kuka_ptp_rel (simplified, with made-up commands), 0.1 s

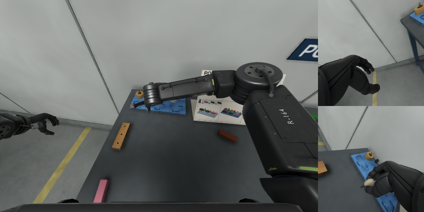R joints 97 15 -105 105 55 -70 88, 502 57 131, 0 0 -100, 97 23 0, 12, tips 12 27 104, 20 52 105, 5 52 105, -9 36 47, -18 35 43. L joints 105 112 -107 127 60 -60 41, 374 470 143, 0 0 -100, -95 -31 0, 35, tips 12 -15 104, 20 -63 105, 5 -63 105, -8 -34 56, -18 -33 50. Torso joints 742. Base. Head 0 48. Camera 132 2 560, 67 0 -74, 0 -100 0

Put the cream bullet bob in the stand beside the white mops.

R: PTP_REL {A1 0.52, A2 1.85, A3 -0.47, A4 -0.30, A5 0.05, A6 -0.01, A7 0.02}
R: GRIP(0.0)
L: PTP_REL {A1 0.05, A2 -0.01, A3 0.14, A4 0.01, A5 0.14, A6 -0.15, A7 -0.07}
SET_torso({t1 -0.9})
